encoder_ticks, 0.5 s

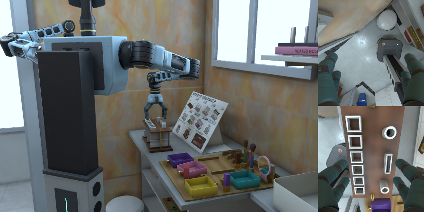R joints 72 34 -91 92 -106 79 -64, 478 -123 170, 0 0 -100, 56 -83 0, 83, tips 19 -49 131, 19 50 132, -19 50 131, -19 -50 131. L joints 147 82 -122 122 110 -107 131, 353 336 450, 0 0 -100, 0 -100 0, 112, tips 19 66 131, 19 -66 131, -19 -66 131, -19 66 131. Torso joints 862. Base. Camera -952 -696 568, 91 35 -21, 36 -93 -1
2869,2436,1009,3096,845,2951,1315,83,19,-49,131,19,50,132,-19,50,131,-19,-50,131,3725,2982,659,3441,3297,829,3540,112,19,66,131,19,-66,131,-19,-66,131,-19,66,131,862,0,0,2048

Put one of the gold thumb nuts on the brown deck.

2848,2699,992,3371,811,2932,1334,43,19,-26,131,19,30,132,-19,28,131,-19,-28,131,3726,2983,660,3442,3297,829,3540,112,19,66,131,19,-66,131,-19,-66,131,-19,66,131,862,0,0,2048
